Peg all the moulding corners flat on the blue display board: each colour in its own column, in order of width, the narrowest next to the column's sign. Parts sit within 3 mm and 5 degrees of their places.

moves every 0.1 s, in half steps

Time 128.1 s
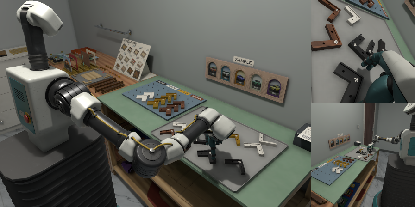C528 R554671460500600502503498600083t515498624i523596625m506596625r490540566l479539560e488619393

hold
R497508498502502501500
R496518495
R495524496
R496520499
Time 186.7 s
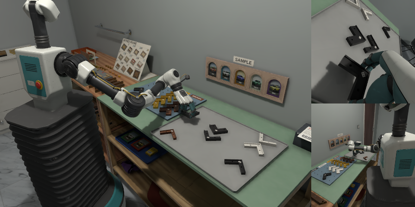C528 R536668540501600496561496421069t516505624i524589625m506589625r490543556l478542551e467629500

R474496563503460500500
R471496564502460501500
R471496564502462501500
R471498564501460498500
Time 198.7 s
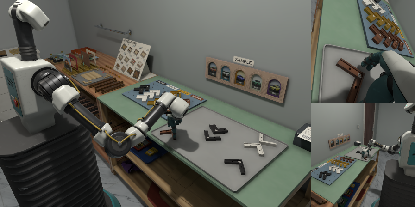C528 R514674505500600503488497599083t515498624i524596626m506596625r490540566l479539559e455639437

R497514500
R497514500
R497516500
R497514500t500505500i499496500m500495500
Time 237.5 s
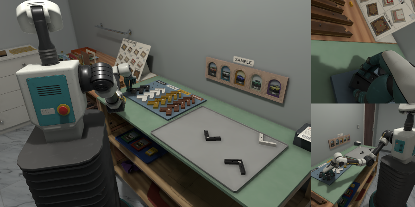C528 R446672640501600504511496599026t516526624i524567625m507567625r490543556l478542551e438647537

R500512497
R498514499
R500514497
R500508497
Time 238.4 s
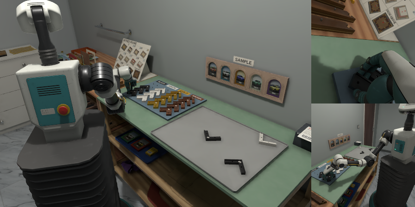C528 R446676640501600504511496599026t516526624i524567625m507567625r490543556l478542551e438648536

R498506499
R497508498
R498510496
hold
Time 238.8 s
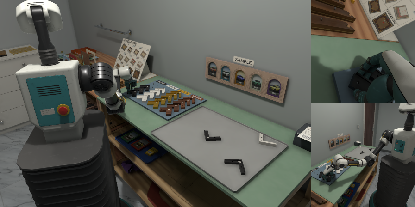C528 R446677640501600505511495599026t516527624i524567625m507568625r490543556l478542551e438648536

hold
R497504498t502516496i499492498m499492497
R498500496t500499500i500499500m500499500
Rt500498500i500502500m500502500
R498500496t500496500i500504500m500504500
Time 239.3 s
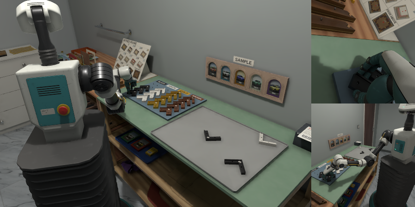C528 R446677640501600504511496599029t516525624i524569625m507569625r490543556l478542551e438648537

R498498496t500493500i500507500m500507500r500499502l500499501
R497494498t499493500r500498504l501497503
R497482498t499493501i500502500m500502500r500499503l500499504
R498466499t499495501m499500500r500499506l500499503
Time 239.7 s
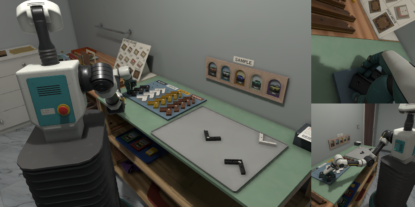C528 R446676640501600504511496599042t515518624i524575625m507575625r490541559l478540554e438648537

R498452499t500500501i499499500l500501504
R500452497t500502500r500499505
R500468497r500500502
R498484499t500502500r500500502l500500501
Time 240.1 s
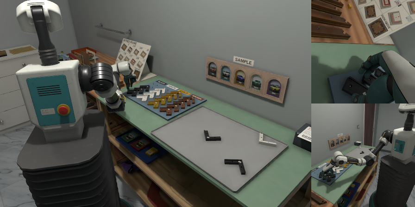C528 R446668640501600505511495599041t515518625i523574625m506575625r490540565l478540558e438646538

Rt500501500
hold
Rl501499502
B499499500
Rl500499501 B496496499
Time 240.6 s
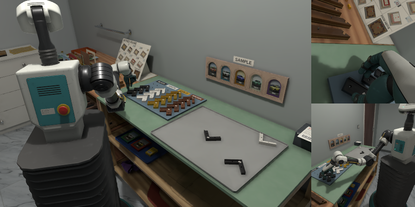C528 R446668640501600504511496599040t515519625i523574625m506575625r490540566l479539560e438646538

B492491497
B488486496
B484482495
Rl501500500 B479478493
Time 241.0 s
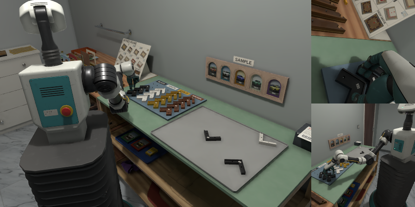C528 R453668636501600504512496599040t515519625i523574625m506575625r490540566l478539560e445646534

B475474492
B473471491
B470467490
B467465489
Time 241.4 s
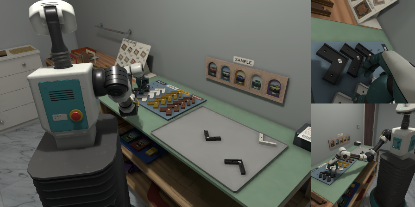C528 R471668624502600504515496599040t515519625i523574625m506575625r490540566l479539560e460646523

B465463489
B463461489
B463460488
B463460488
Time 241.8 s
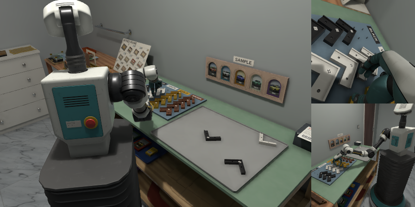C528 R494668609502600504518495598040t515519625i523574625m506575625r490540566l479539560e479646508

B462459487
B463461488
B464462488
B466464489
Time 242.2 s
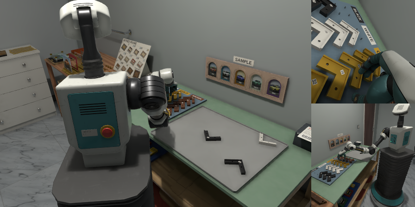C528 R517668592502600504521495598040t515519625i523574625m506575625r490540566l479539560e498646492

B468466490
B470468491
R500496497 B474471492
B478475492
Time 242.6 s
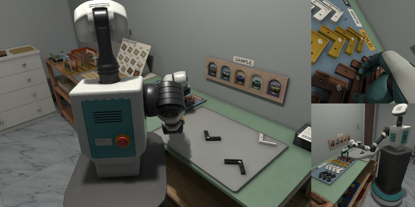C528 R535668578502600504524495597040t515519625i523574625m506575625r490540566l479539560e514646478

B481479493
B484484495
B489488497
B493493498
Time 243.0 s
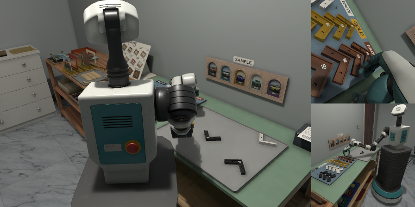C528 R545668570502600504526495597040t515519625i523574625m506575625r490540566l479539560e522646471

hold
hold
hold
hold
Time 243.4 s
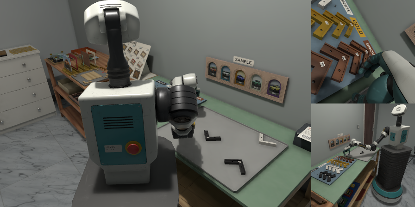C528 R545668570502600504526496597040t515519625i523574625m506575625r490540566l479539560e523646470

hold
hold
hold
hold
R501496498500498500500t500499500i500501500m500501500
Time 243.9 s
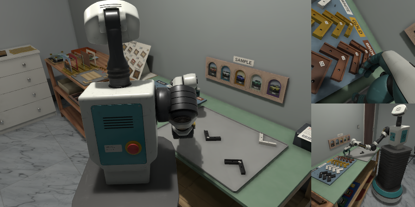C528 R546668569502600504526496597040t515519625i523574625m506575625r490540566l479539560e523646470

R517496491500492500500t500487500i500513500m500513500
R537496481500482500500t500479500i500521500m500521500
R562496469500470500500i500518500
R576496463500464500500
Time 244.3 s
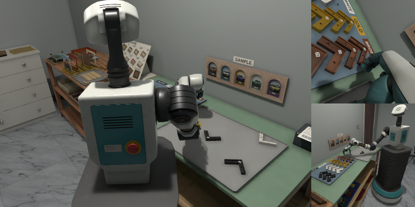C528 R553668566501600504514496599077t515501625i523593626m506594625r490540566l479539560e531647467

R583496458500460500500
R583496455500460500500
R581496451499460502500
R583494445499458502500
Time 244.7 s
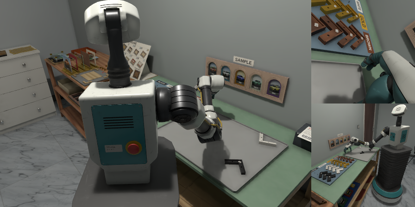C528 R570668557501600504486496599083t515498624i523596626m506596625r490540566l479539560e553644459

R582494439499458502500
R581496434500460500500
R580498428499460502500
R580496422499460502500
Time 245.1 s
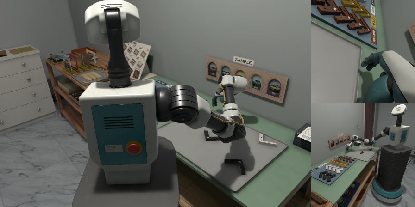C528 R587668544499600503458497591083t515498624i523596626m506596625r490540566l479539560e571636449

R579494414500460503500
R574496410502462501500
R569496407500464500500
R563496405499466502500
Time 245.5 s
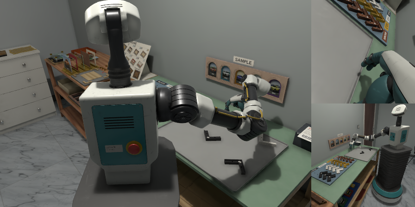C528 R603668527498600503435497576083t515498624i523596626m506596625r490540566l479539560e585625438

R561496401499466502500
R559496397500468500500
R556496394500468500500
R552496393498470499500
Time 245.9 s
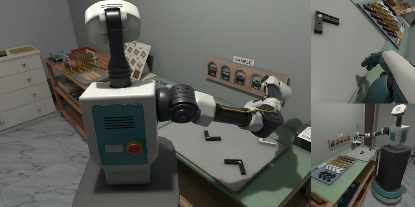C528 R616668506498600502419497559083t515498624i523596626m506596625r490540566l479539560e592614429

R547496393498470499500
R544496393498472499500
R537502410499476502500
R525510431499482502500
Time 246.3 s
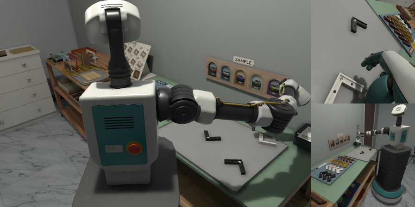C528 R626669486498600502410497543083t515498624i523596626m506596625r490540566l479539560e596605422

R510512460
R501508483498496499500
hold
hold
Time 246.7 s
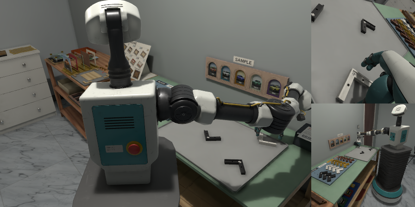C528 R628671481497600501408497538083t515498624i523596626m506596625r490540566l479539560e596606422

hold
hold
R495496496
R493500490500502500500
R489504479501504498500
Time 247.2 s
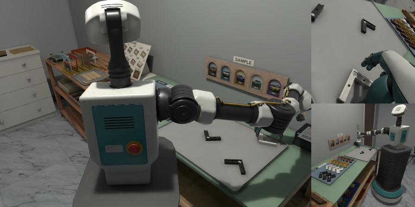C528 R627672480497600501408497539083t515498624i523596626m506596625r490540566l479539560e596605422

R487510477501504498500
R491512485
R494514495
R494514498
